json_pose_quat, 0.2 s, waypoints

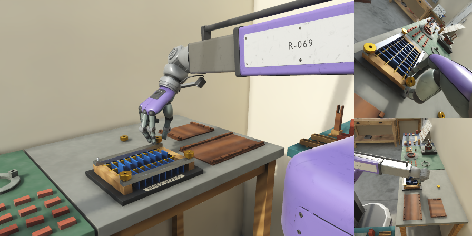R 660 80 58, 1 0 -100, -23 97 0, 30, tips 15 25 122, 24 70 123, 7 70 123, -8 32 78, -18 32 71. Base. Camera -57 437 337, 83 -49 -27, -51 -86 -1
{"arm": {"position": [0.660, 0.080, 0.058], "rotation": [0.004, -0.116, 0.993, -0.001], "gripper": 0.030, "thumb": [0.015, 0.025, 0.122], "index": [0.024, 0.070, 0.123], "middle": [0.007, 0.070, 0.123], "ring": [-0.008, 0.032, 0.078], "little": [-0.018, 0.032, 0.071]}, "base": [0.000, 0.000, 0.000]}

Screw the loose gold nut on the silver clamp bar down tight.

{"arm": {"position": [0.661, 0.081, 0.058], "rotation": [-0.001, -0.335, 0.942, -0.001], "gripper": 0.020, "thumb": [0.015, 0.030, 0.122], "index": [0.024, 0.063, 0.123], "middle": [0.007, 0.066, 0.123], "ring": [-0.008, 0.031, 0.077]}}
